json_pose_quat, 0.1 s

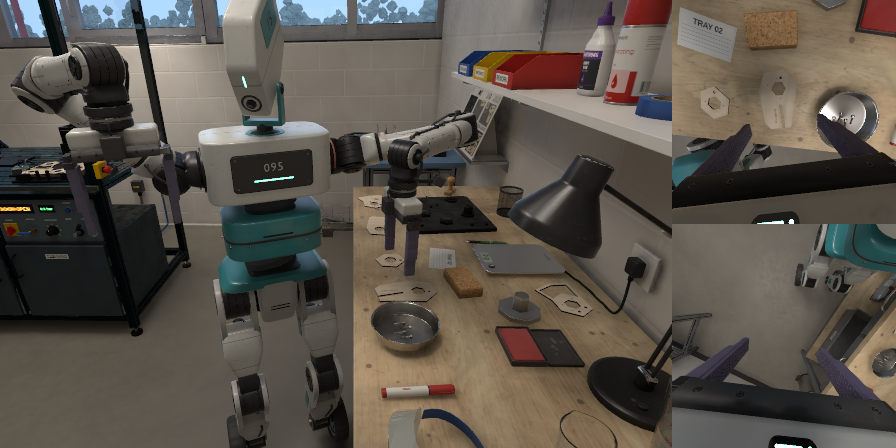R 379 -294 307, 0 0 -100, 0 100 0, 128. L 339 258 104, 0 0 -100, 99 -10 0, 122. Base. Camera 1127 -169 592, -86 29 -41, 33 94 -2
{"right": {"position": [0.379, -0.294, 0.307], "rotation": [0.001, 0.000, 1.000, 0.000], "gripper": 0.128}, "left": {"position": [0.339, 0.258, 0.104], "rotation": [0.001, 0.743, 0.669, -0.002], "gripper": 0.122}, "base": [0.000, 0.000, 0.000]}

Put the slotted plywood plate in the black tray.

{"right": {"position": [0.378, -0.294, 0.307]}, "left": {"position": [0.335, 0.294, 0.064], "rotation": [-0.002, 0.812, 0.583, -0.003]}}
